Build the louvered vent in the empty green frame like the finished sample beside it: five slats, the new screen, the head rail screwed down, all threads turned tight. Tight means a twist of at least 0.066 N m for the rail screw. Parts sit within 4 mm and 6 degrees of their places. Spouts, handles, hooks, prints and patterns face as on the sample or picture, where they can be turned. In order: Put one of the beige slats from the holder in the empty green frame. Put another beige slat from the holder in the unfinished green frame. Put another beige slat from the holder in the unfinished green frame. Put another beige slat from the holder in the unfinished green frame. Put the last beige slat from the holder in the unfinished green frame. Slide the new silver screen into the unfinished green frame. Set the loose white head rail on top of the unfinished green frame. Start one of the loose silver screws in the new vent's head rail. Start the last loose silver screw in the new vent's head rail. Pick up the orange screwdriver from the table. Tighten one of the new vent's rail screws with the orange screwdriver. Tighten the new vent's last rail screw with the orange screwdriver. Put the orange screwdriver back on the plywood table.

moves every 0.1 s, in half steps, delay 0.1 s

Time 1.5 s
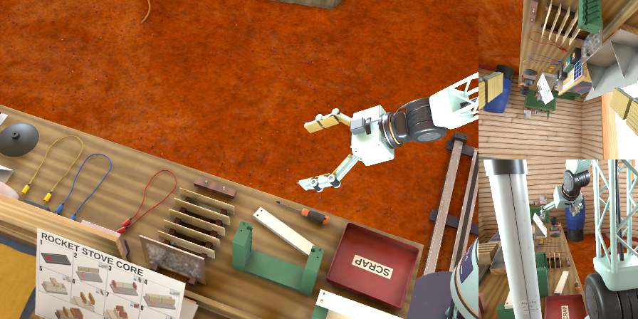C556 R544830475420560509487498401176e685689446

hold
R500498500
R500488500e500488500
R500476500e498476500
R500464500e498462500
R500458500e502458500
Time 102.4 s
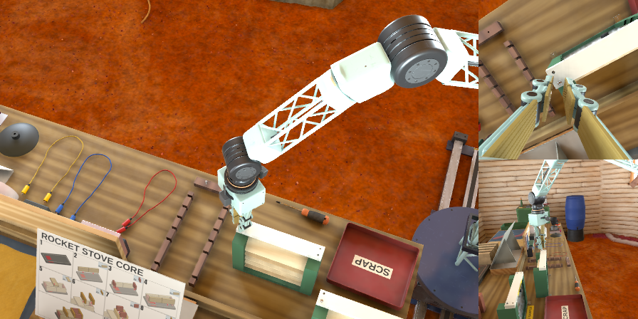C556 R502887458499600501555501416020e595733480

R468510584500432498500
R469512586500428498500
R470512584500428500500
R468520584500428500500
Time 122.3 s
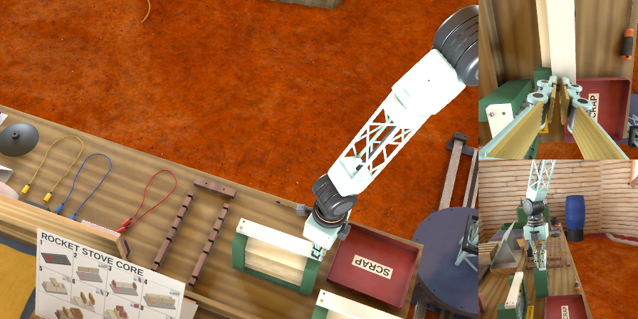C556 R559895435500600501560499580007e616710461

R500502502500584500500
R500502500500584500500
R500502500500584500500
R502502500500584500500
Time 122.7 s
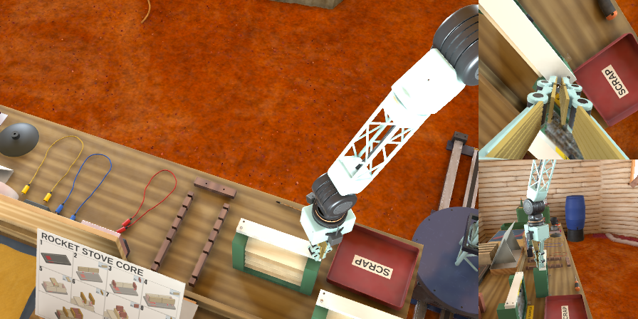C556 R559895435500600500593500537007e616710461

R500502502500584500500
R500502502500586500500
R500502500502586500500
R502502500502584500500
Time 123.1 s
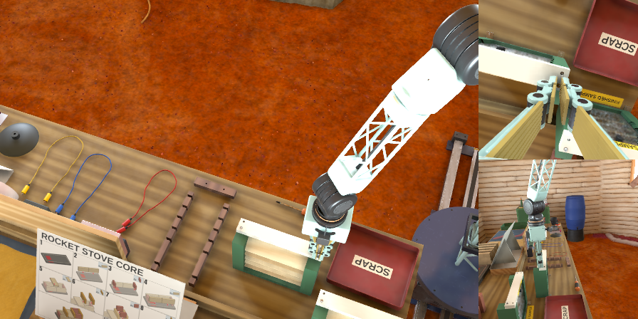C556 R559895435500600500595500468007e616710461

R502502500500584500500
R500502502498562502500
R500502500500530500500
R500502500
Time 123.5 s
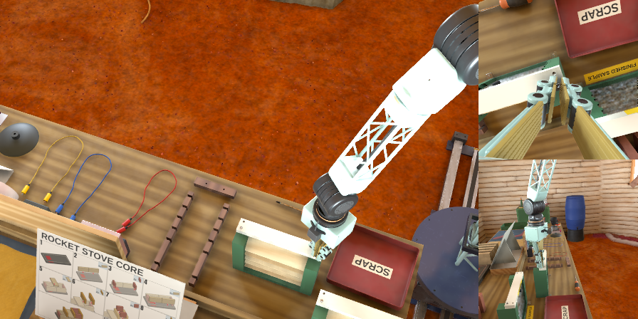C556 R559895435500600500569500427007e616710461

hold
R500500500500500500500
hold
hold
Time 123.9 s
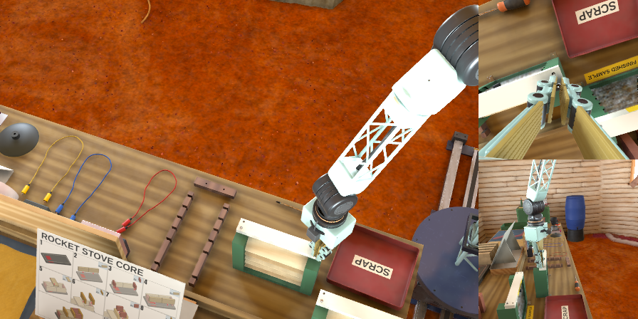C556 R559895435500600501566500425007e616710461

hold
hold
R500500500500500500513
hold
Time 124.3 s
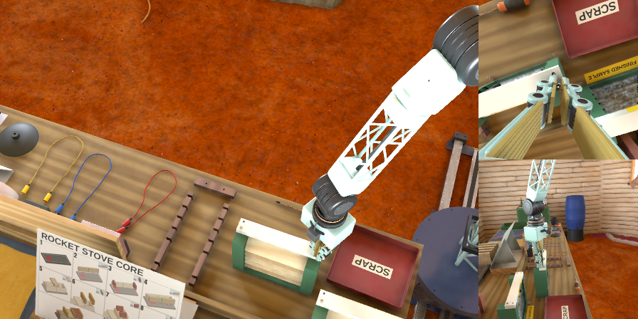C556 R559895435500600501566500425007e616710461

hold
hold
hold
hold
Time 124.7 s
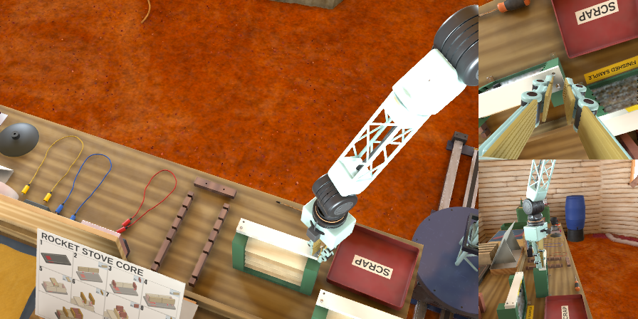C556 R559895435500600501566501425020e616710461

R501464506500496502532
R503434514503488504500
R507438525509464502500
R508478531518440498500
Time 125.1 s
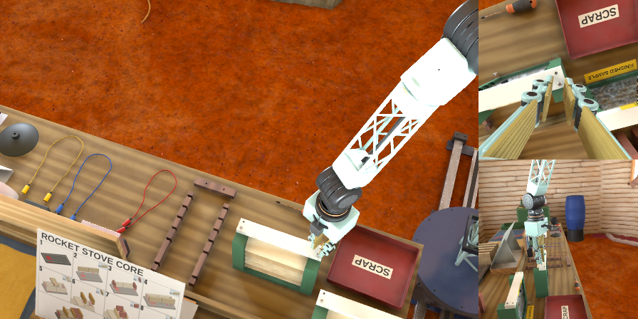C556 R560886437498600502571503429024e620705462

R507506535523426495500
R512508538527424492500
R513508542527424492500
R510510541529426490500
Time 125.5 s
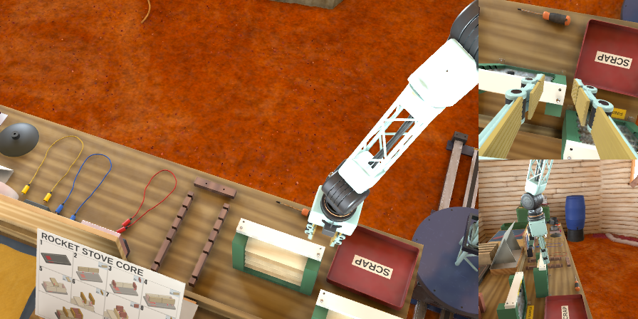C556 R562885445497599516597507475052e622703460

R512508540528426488500
R510506541530426486500
R510508541532426485500
R510508541531428483500
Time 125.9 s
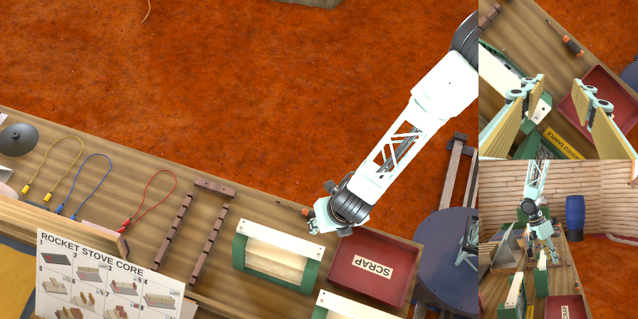C556 R564887454493595531595498530052e623705456

R512510538533430481500
R510510541533430481500
R510512537534430479500
R510512537534430477500
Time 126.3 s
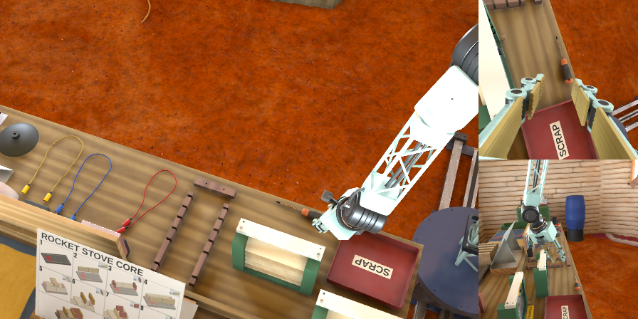C556 R566889462485588545567476570052e623708450

R509514533536432476500
R509516533536432474500
R508518529535432472500
R508520531537434472500
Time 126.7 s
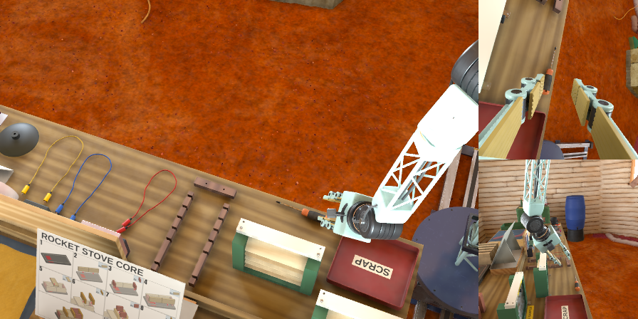C556 R568892469475580555520449583052e623713444

R508520529537436472500
R507522525537436470500
R507524525537438470500
R507526525537438470500
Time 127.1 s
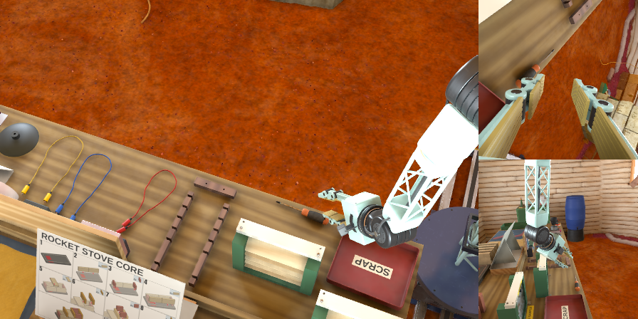C556 R569896474465572560475432568052e621720439

R505528523536438468500
R505530523536440468500
R504532520534440468500
R506534519534440466500
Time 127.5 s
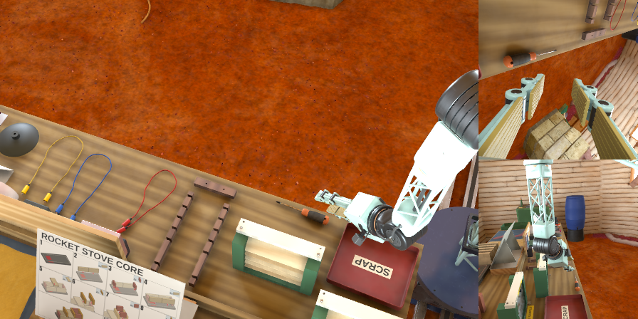C556 R570902480453565559432430522052e618728435

R504536520534438466500
R502540518534438466500
R503542516534438468500
R505544515534438468500
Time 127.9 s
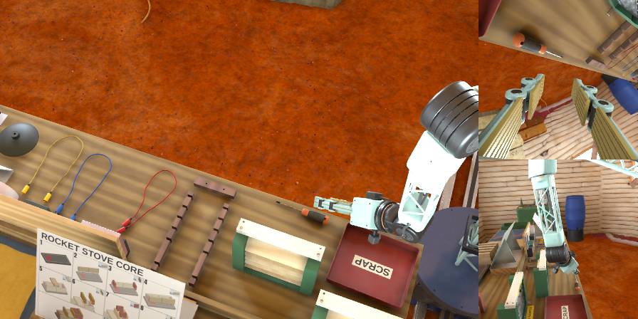C556 R571910484443564552418451471052e613737435

R503546516532436469500
R504548518530436467500
R504550518528436470500
R504558518527438472500
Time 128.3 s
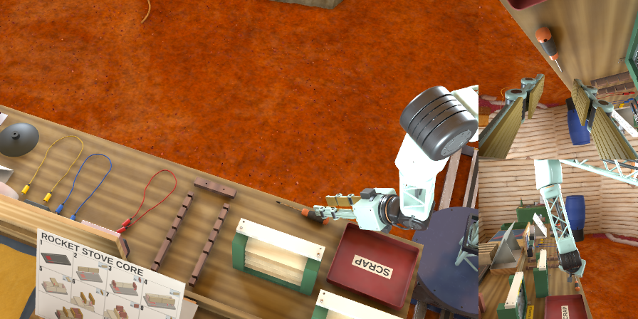C556 R571920487437567540434482427052e605747441

R501572516518452480500
R502580512510470488500
R501558506503486495500
R500528502
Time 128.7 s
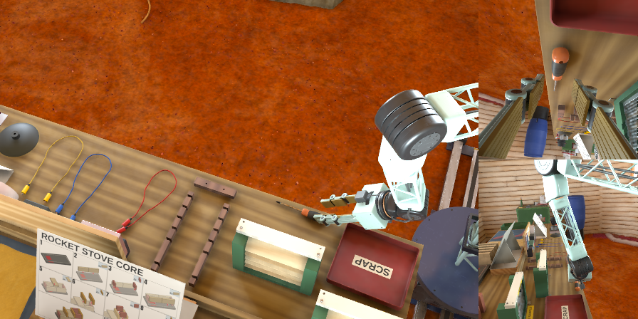C556 R572935490436571529458500409052e595761450

hold
hold
hold
hold
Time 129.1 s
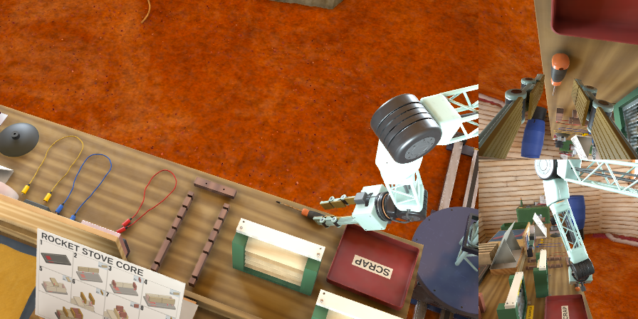C556 R572937490435571529459499409052e594765450

hold
R495518503500502500500
R487534507
R484546510502502500500
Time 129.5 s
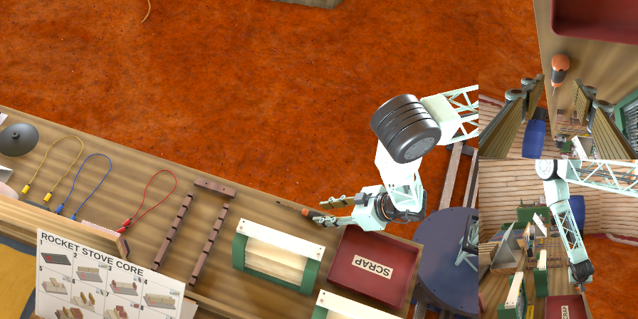C556 R571939490436571529458499409052e593766451

R488540509502502500500
R495524503
R498508502
hold
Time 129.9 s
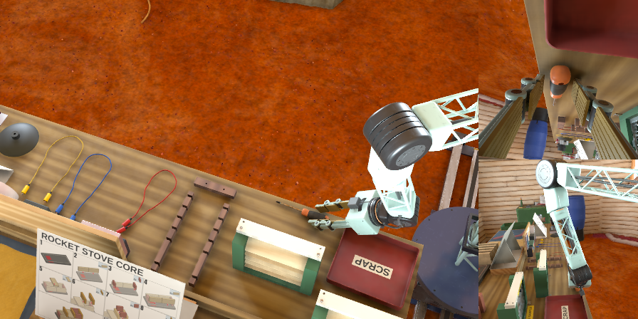C556 R569946492436570531457500410052e591774451

hold
hold
R500500500
R500500500500500500472
hold
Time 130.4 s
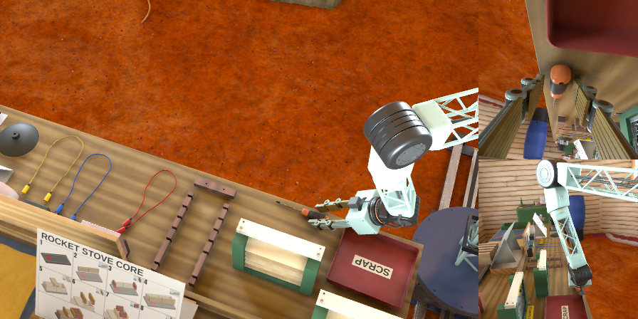C556 R569946492436571531457500410052e591773452

hold
hold
hold
hold
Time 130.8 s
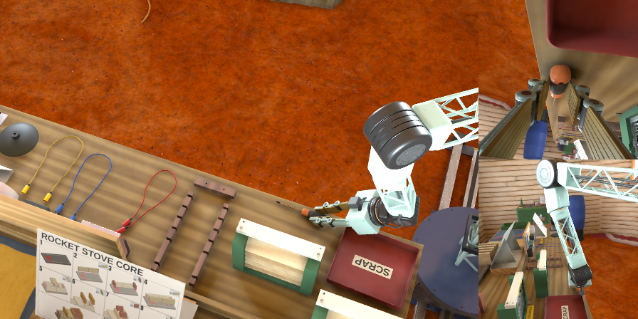C556 R569946492436571531457500410031e591773452

hold
hold
R500500500500500500490
hold
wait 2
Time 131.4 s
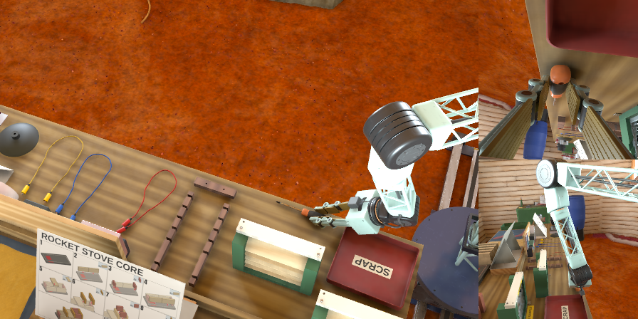C556 R569946492436571531457500410030e591773452

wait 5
R500456500496504501500
R498410500491510504500
R494386499479526506500
R487388497466540511500
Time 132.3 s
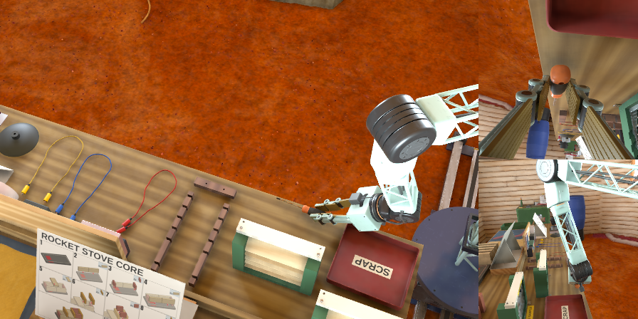C556 R569937491436571530455497411030e593764453

R482390493460548514500
R484388493459548517500
R482388493459548517500
R483390495459548517500
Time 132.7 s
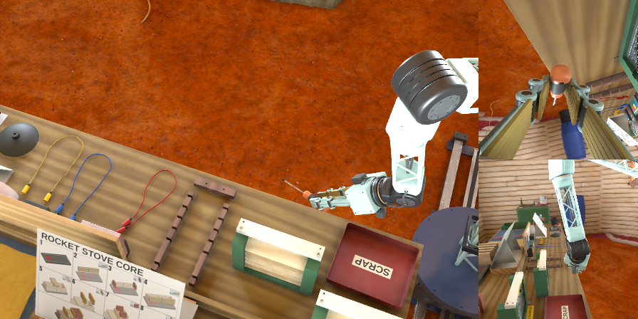C556 R566913490439573530431469434030e602735458

R485388495459550517500
R484392493459548517500
R482392493459548517500
R482390492457548517500
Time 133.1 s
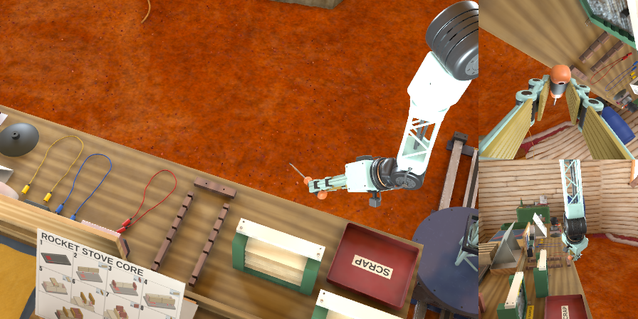C556 R563890489441575528419446475030e615709466

R475394487455552518500
R464400483455554518500
R450410476453556518500
R440420467451554520500
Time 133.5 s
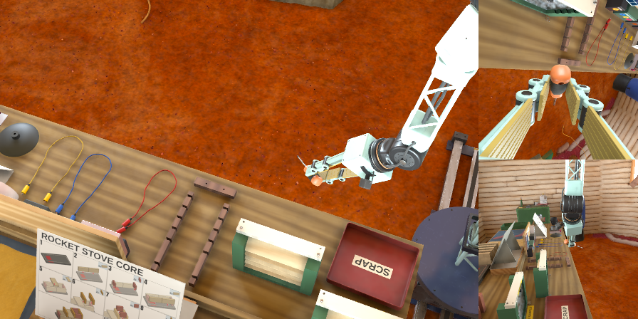C556 R558868486442577525427437526030e631688474

R428434460451554520500
R419448454451554520500
R410464449453552520500
R407476446455550522500
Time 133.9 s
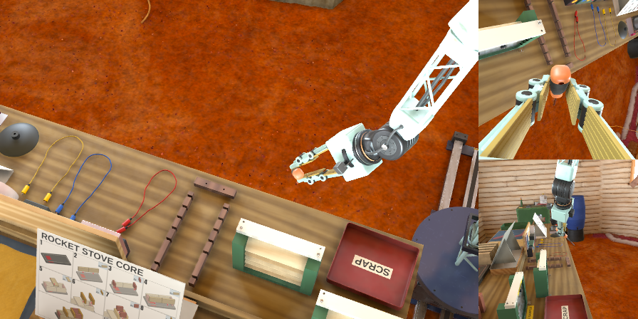C556 R543854478442579522455447572030e638680478

R405484444457548521500
R405484444457548521500
R403486445457546521500
R405492444459544521500
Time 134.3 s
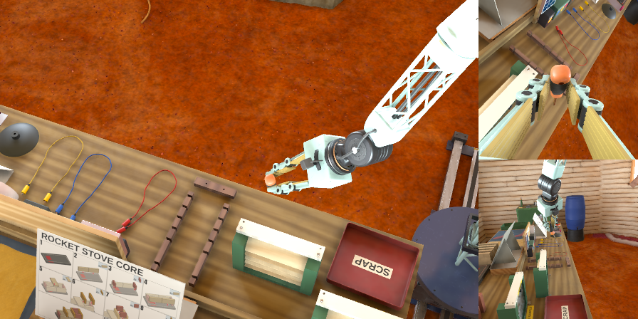C556 R526850468441578519489468594030e634685474

R421520453467536517500
R440544466474526514500
R466542483486514511500
R489522494
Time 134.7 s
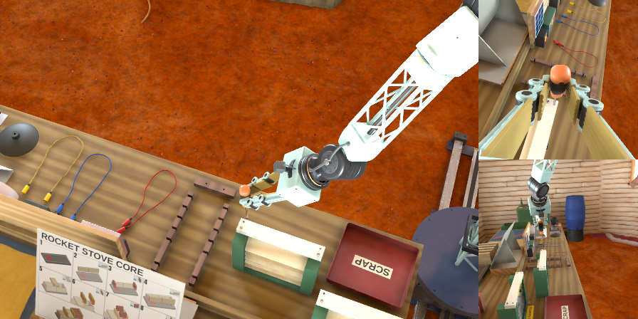C556 R507853457438577518524497597030e626695469

R502506500
R502504502500498500500
hold
hold
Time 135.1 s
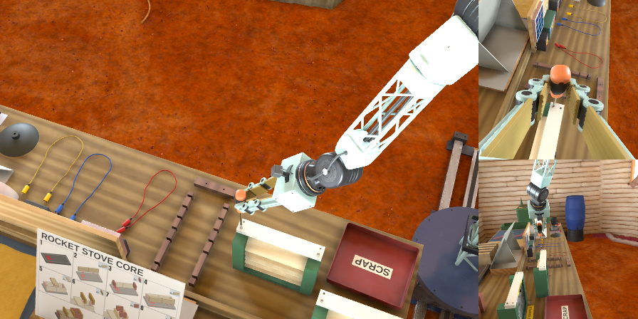C556 R506856456436575517526500597030e624697468

R500500500
hold
R500502500
R500504500
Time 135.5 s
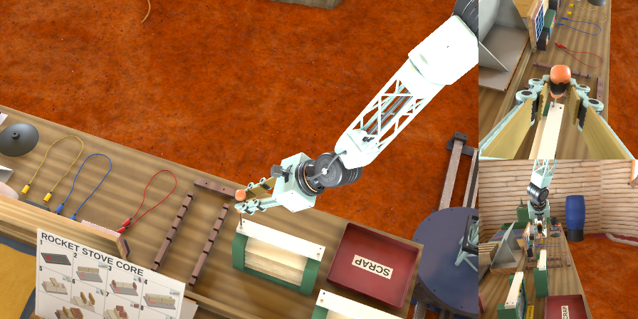C556 R506856456437575517525500597030e624697468

R500508498
R500510498
R502510500
R500510500
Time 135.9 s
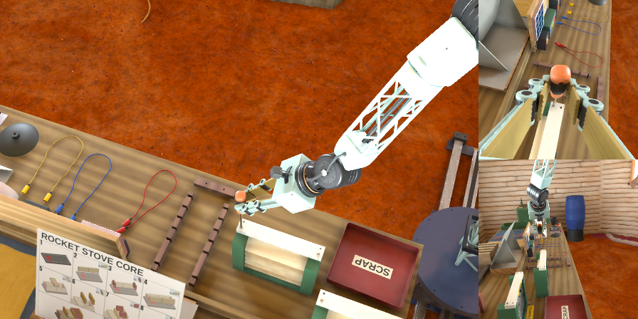C556 R506858456437575517525500597030e623698468

R500510500
hold
hold
hold
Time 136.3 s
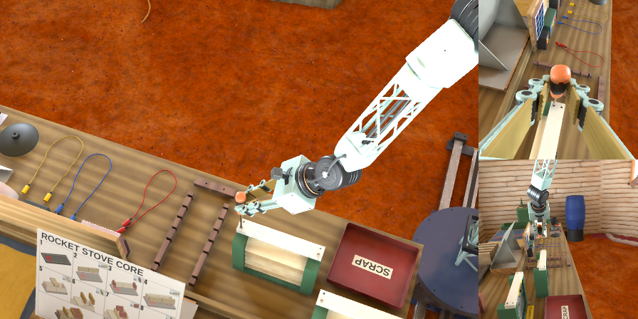C556 R506859456436575516525500597030e622699468

R498506502498500492500
R498506502497500486500
R499506504496500482500
R500506502494498483500
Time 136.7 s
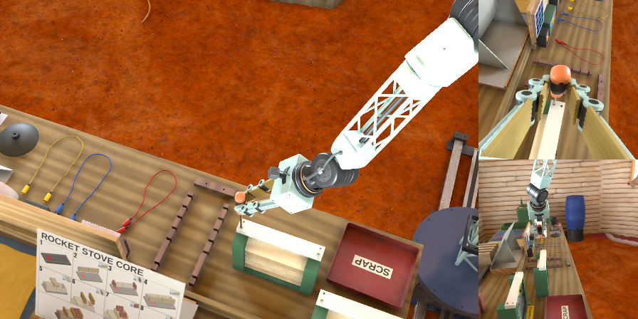C556 R505859456440578516526500597030e622699469

R500506502496498482500
R498506502496500482500
R499506504497500484500
R499506504497498484500
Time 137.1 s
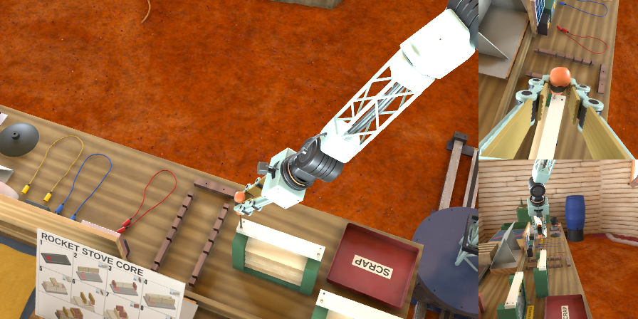C556 R505858456450585514526500597030e621698472

R500506502496498480500
R500506502496500478500
R499506504495500477500
R499506504494500473500
